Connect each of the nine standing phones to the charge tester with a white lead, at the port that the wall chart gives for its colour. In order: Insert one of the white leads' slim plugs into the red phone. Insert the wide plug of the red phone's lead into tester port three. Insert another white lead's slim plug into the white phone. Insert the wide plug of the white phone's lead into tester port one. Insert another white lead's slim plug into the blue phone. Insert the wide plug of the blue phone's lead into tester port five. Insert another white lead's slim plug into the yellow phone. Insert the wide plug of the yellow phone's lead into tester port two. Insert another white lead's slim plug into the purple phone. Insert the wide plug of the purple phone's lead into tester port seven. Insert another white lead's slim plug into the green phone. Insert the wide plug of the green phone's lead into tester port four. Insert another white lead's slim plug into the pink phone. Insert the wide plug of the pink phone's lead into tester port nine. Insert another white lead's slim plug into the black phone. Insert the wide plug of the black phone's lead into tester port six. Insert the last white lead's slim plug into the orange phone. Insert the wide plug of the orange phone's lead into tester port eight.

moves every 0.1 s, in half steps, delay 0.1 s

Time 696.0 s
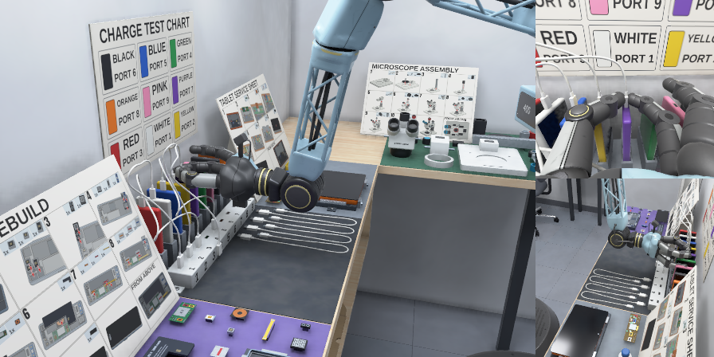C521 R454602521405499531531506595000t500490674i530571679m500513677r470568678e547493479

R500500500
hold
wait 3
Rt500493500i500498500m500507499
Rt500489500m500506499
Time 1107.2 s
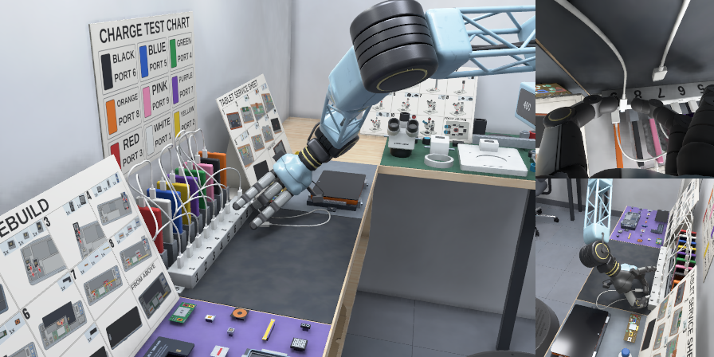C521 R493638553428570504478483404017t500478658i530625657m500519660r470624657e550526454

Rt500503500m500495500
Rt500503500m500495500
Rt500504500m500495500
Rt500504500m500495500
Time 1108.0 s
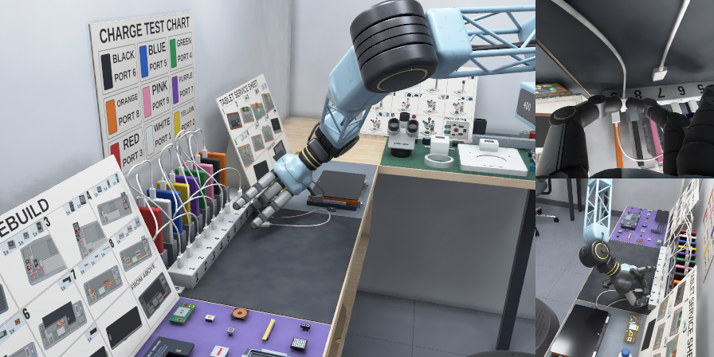C521 R493638553428570504478483404005t500483659i530625657m500511661r470624657e550526454

Ri500493506m500494496
Rt500505497i500492506m500493496r500492506
Ri500492506m500492496r500492506
Ri500492506r500492506
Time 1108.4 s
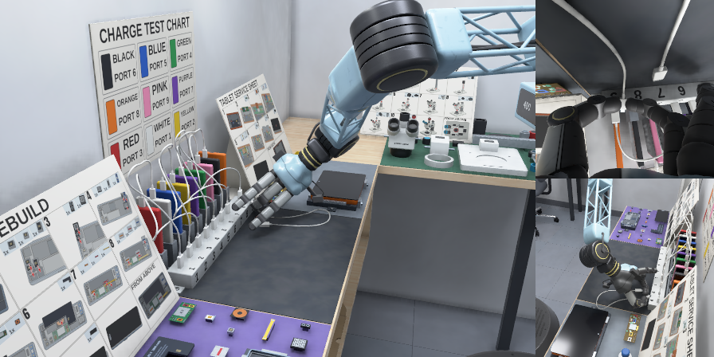C521 R493638553428570504478483404005t500483658i530616664m500511660r470617664e550526454

Ri500492505r500492505
Ri500492505r500492505
Ri500492505r500492505
Ri500492505r500492505
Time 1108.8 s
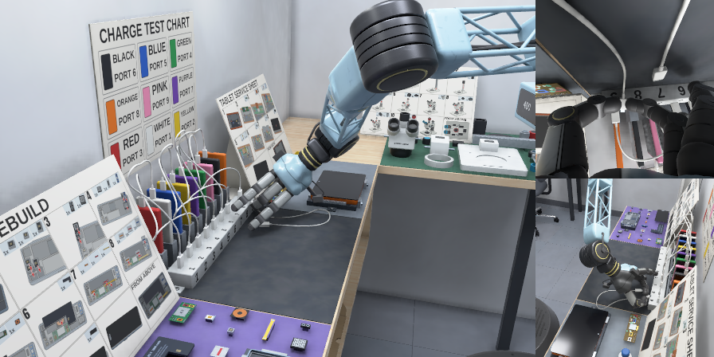C521 R493638553428570504478483404005t500483658i530607670m500511660r470607670e550526454

R502498499496500493500i500492505r500492504
R505498497491500480500i500493504
R508496498486500471500
R509494500486500467500t500506497r500496502
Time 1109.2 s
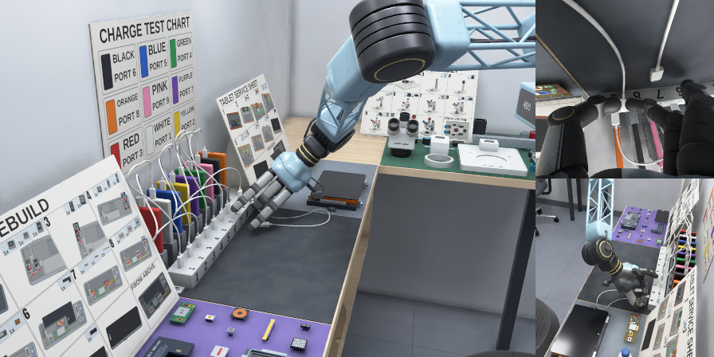C521 R494638552435576501477481405005t500483658i530599675m500511660r470598675e549522456

R510494501490500474500
R507498501495500487500
R504500500
R502498499
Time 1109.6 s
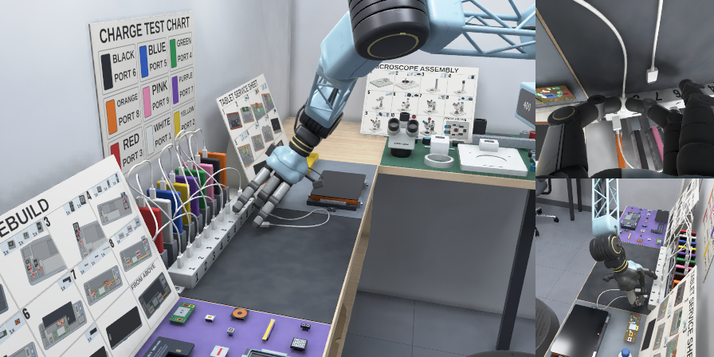C521 R496638552446584496474479406005t500483658i530597676m500511660r470595676e548514461

R498496501
R494498501
R490498503
R492500502
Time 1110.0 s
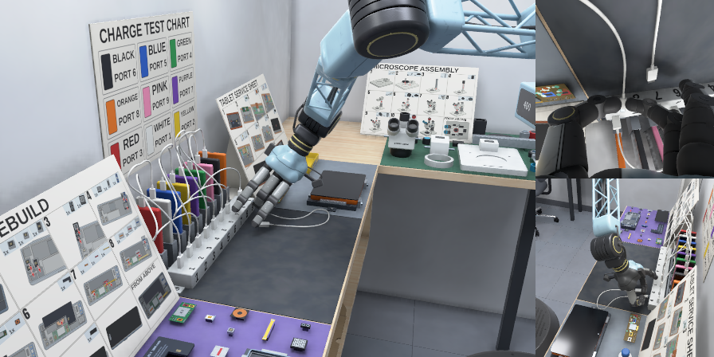C521 R495637552447584496474479406005t500483658i530597676m500511660r470595677e548514461

R494500501
hold
hold
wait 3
R500502500e501508497
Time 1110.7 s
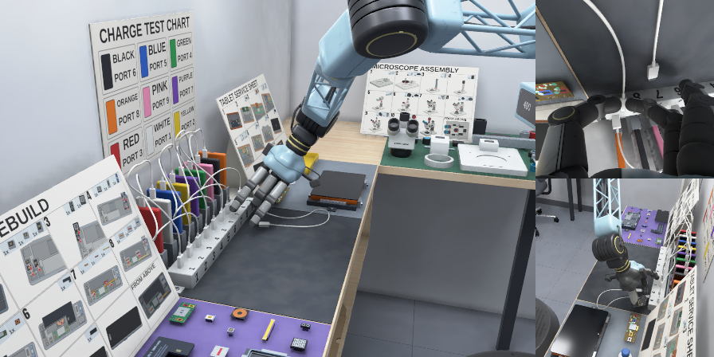C521 R494637553446584496474479406005t500483658i530597676m500511660r470595677e548513462

R500504500
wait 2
Rt500504498m500494497
Rt500501499m500498499
Rt500499500m500501500
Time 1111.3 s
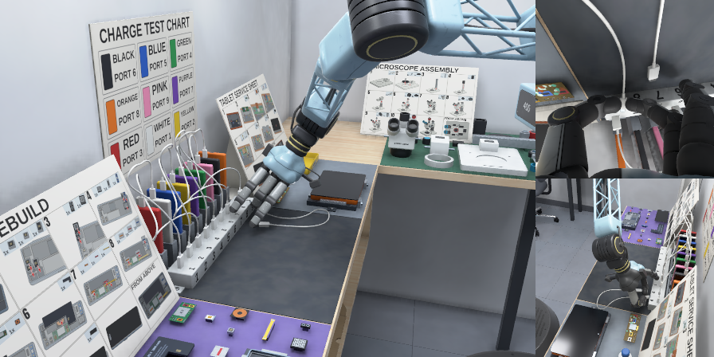C521 R494638553446584496474479406005t500483658i530597676m500511660r470595677e548515461

hold
Rt500498500m500502500
Rt500498500i500505497m500504500r500506497
Rt500495500i500515491m500507500r500517491
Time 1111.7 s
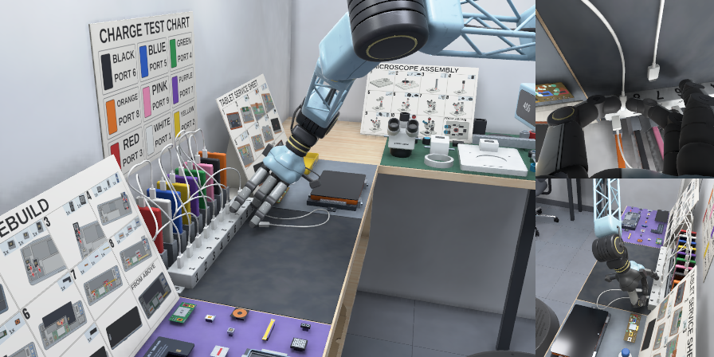C521 R494638553446584496474479406006t500482658i530597676m500512660r470595677e548515461

Rt500492500i500520487m500510500r500517491
Rt500494500r500516490
Rt500497500i500514490r500512491
Ri500509493r500510492
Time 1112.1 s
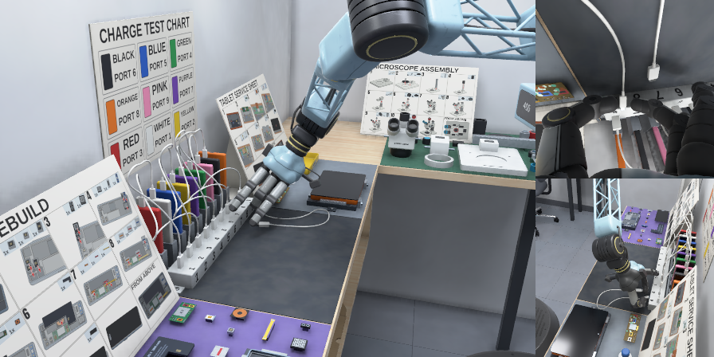C521 R494638552446584496474479406021t500476658i530615665m500520660r470612668e548515461

Ri500506495r500509492
Ri500503497
Rr500504497
R503498501
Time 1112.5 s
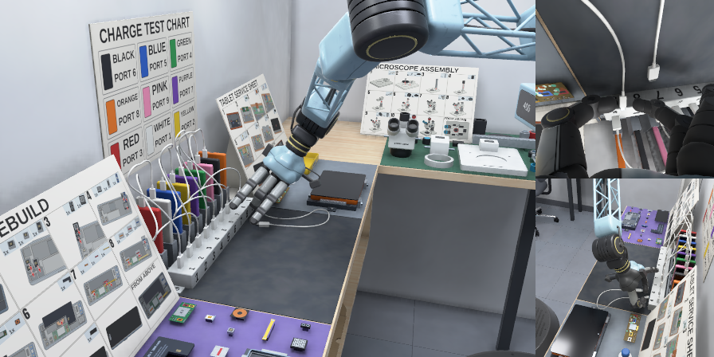C521 R494638553446584496474479406024t500475658i530623658m500522660r470622659e548515461

R507492501
R512482500
R517470502
R523464503
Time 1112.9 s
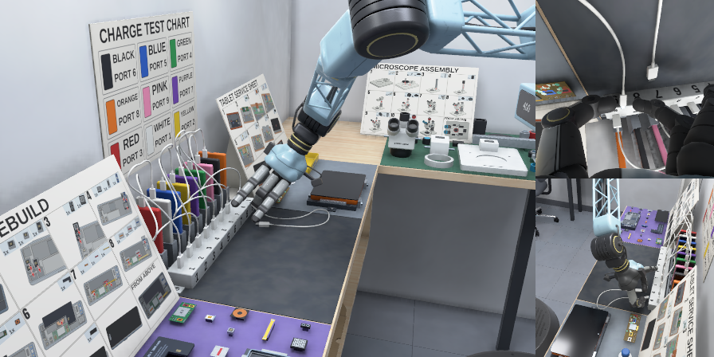C521 R495636553446584496474479406024t500475658i530624657m500522660r470625657e548513461

R515476503
R505492502
hold
hold
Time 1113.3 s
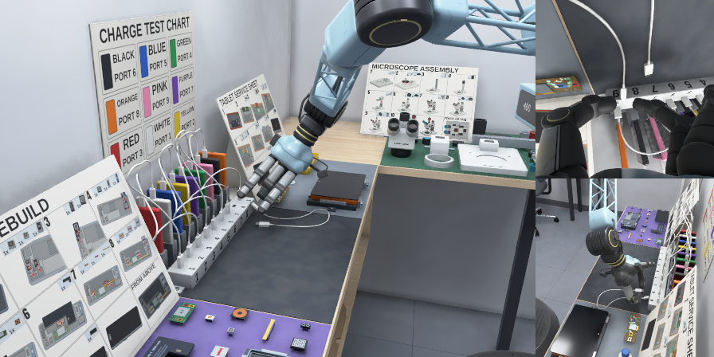C521 R498631553446584496474479406024t500475658i530624657m500522660r470625657e549509460

hold
R496510498501500506500
R492520498505502513500e500534488
R492526498507502517500e501542481
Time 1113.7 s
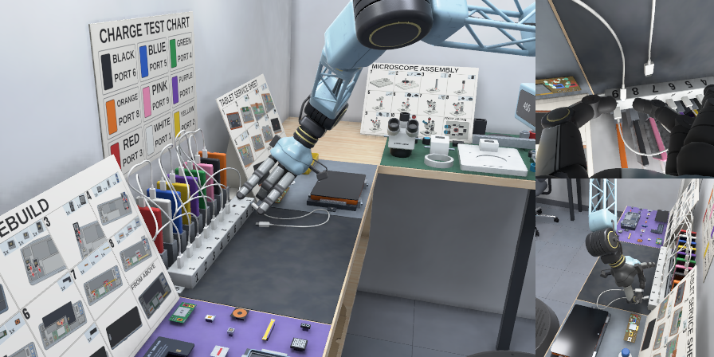C521 R497632553444583497474479406024t500475658i530624657m500522660r470625657e549510460

R492526498507500517500e500544488
R490522499e500532491
R488520500
R488512500
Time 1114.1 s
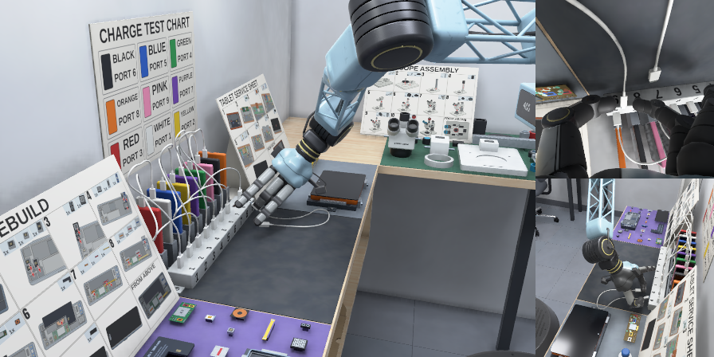C521 R495637552437578500476480405024t500475658i530624657m500522660r470625657e549518458

R494512501
hold
hold
hold
Rt500504500m500496500
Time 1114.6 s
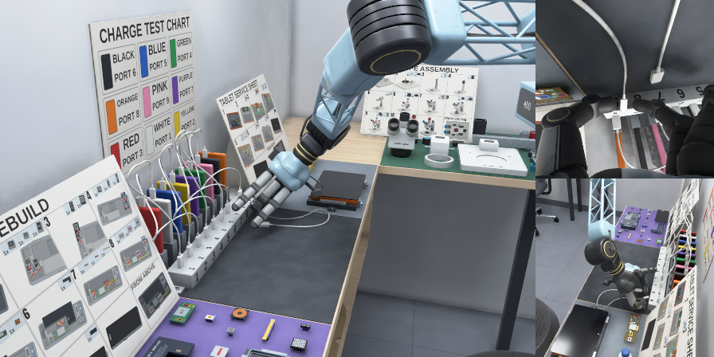C521 R494639553437578500476480405024t500475658i530624657m500522660r470625657e548520458

Rt500505500m500495500
Rt500505500m500495500
Rt500504500m500495500
Rt500503500m500495500
